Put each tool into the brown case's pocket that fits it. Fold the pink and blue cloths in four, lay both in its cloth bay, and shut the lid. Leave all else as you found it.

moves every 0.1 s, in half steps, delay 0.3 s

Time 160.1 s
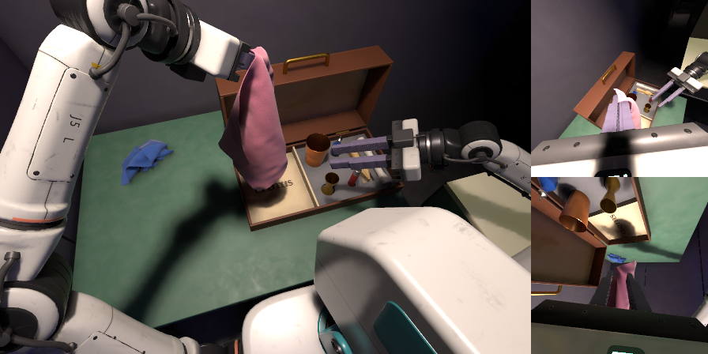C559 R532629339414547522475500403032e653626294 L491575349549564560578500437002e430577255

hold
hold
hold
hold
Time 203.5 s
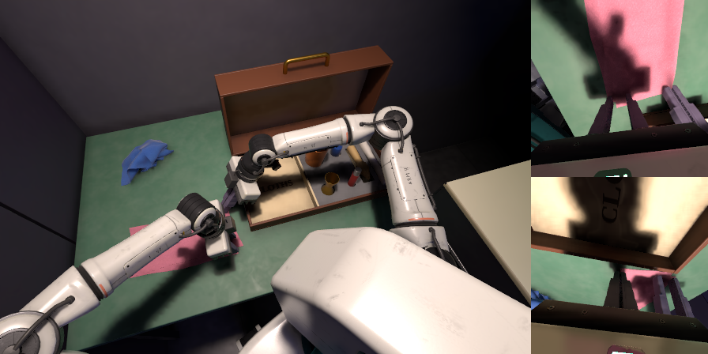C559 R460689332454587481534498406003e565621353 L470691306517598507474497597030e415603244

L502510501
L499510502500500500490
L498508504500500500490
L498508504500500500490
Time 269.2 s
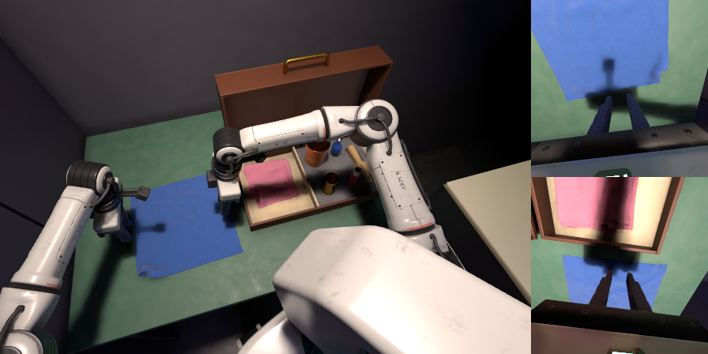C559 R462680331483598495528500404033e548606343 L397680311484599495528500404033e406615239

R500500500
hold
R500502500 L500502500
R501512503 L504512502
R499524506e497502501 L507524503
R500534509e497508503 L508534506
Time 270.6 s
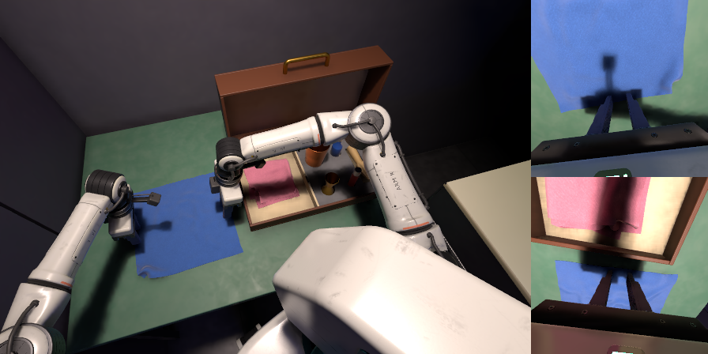C559 R462690333483598495529500404033e547610344 L399690313484599495529500404033e405620241

hold
L500502500
R500504500 L500504500
R498506499 L498508499
R498508499 L498508499
R498506499500500500490 L498508499500500500490
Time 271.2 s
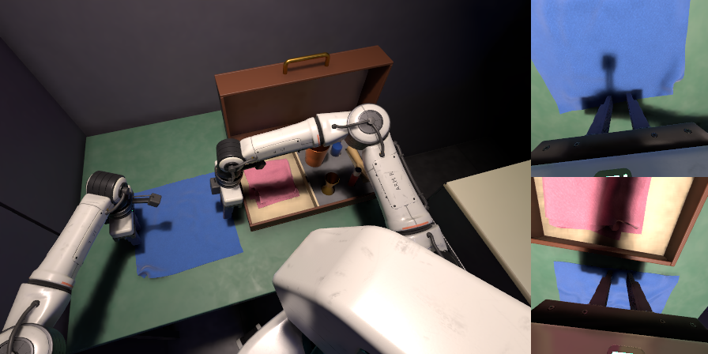C559 R462691333483598495529500404033e547610344 L399691313484599495529500404033e405620241

L499510497
R501508498500500500490 L499510497500500500490
R502508496 L499510497500500500490
R502508496 L500510496498500499490
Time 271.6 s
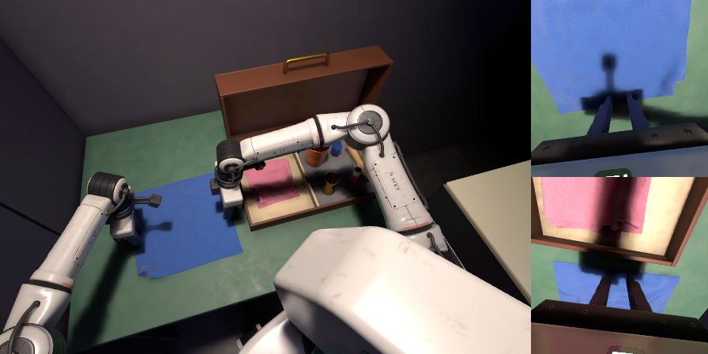C559 R462692333483598495529500404033e546611344 L399692313483599496529501404033e405621241

R502508496501500498490 L498510495498498499494
R502510496499500497490 L498510495500498500494
R502508496498500499490
R502508496 L500510496497500501495
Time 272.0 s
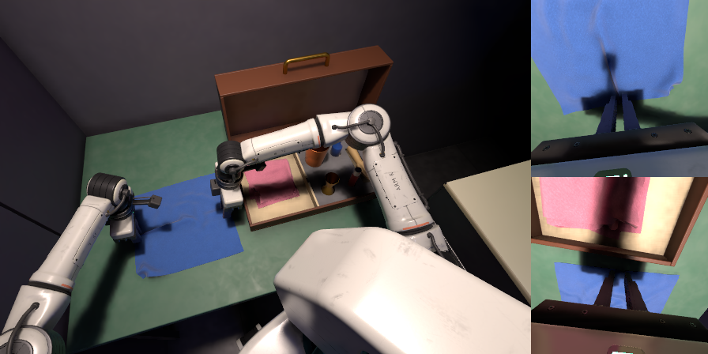C559 R462692332483598495529500404023e547611344 L399692312483599496529501404013e405621241

R501510498500500500493
R501510498501500498494 L500512496
R502510501499500497495 L499512497
hold
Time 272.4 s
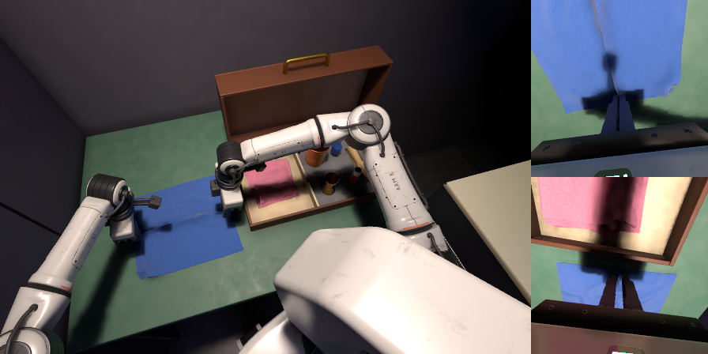C559 R462692332483598495529500404013e547610344 L399692312483598496529501404002e404620240

hold
hold
hold
hold
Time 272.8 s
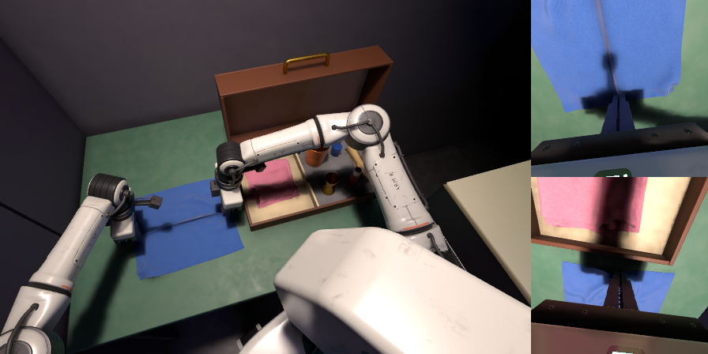C559 R462692332483598495529500404003e546610344 L399692312483598496529501404002e404620240

hold
R502498501 L499500497
R504486500 L500488496
R503466497496500498500 L500468496499500502500
R505450494495500498500 L499448493502500505500
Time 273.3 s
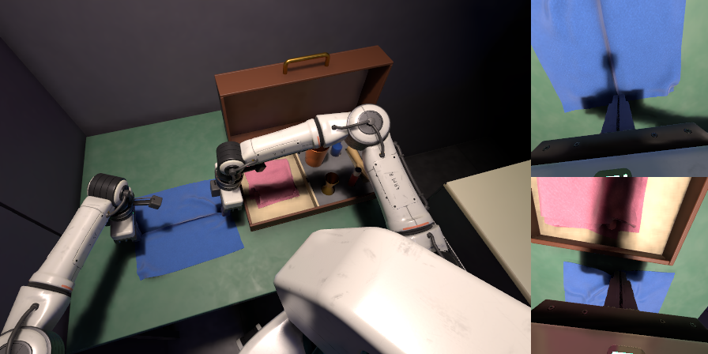C559 R462692332483598495529500404002e546611344 L399692312483598495529501404002e404620240

R507440485493502497500 L500436485503498508500
R509432475493504497500 L502430477500498509500
R509424465492504494500 L503424469501498512500
R511422457492504494500 L502422461503498512500
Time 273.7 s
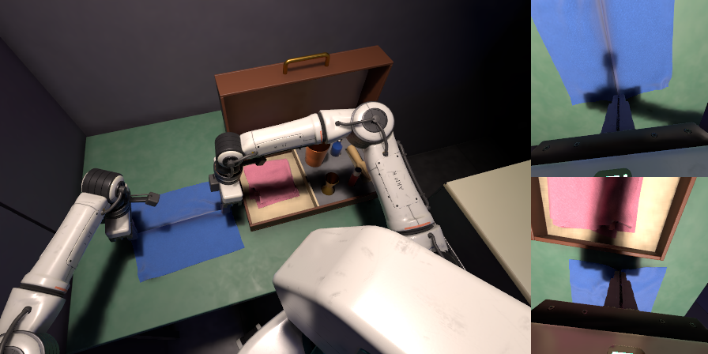C559 R463684331484598492529497404002e547608344 L399684310481598496529502404002e405618239

R512426450490504493500 L504426453503498512500
R515434448490504493500e497466479 L505432450503498512500e502466452
R516446441491504491500 L507444446503498512500
R516456435490504493500 L508454438501498512500
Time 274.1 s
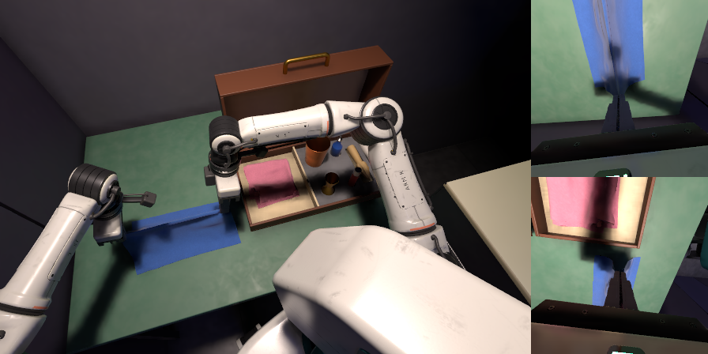C559 R465667323487598487525490404002e548603341 L400667303473596498530507405002e405610232

R516466430490504493500 L508464433501498512500e500484443
R519472429491504491500 L510470434503498512500e507476437
R517480433491504491500 L508478438501498512500e508480444
R514488445491504491500 L506488448499500508500e507486455
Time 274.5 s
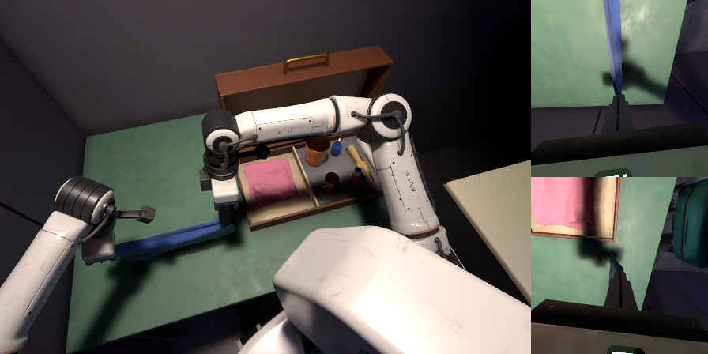C559 R467657311490598481522483404002e548596337 L402657293465594500530511405002e405605221

R509504467 L501506468e506490476
R504520486497500497500 L499522488494498499500e502494496
R500538511 L493536510491500496500e499500522
R493548530 L488548527488500492500e498506539
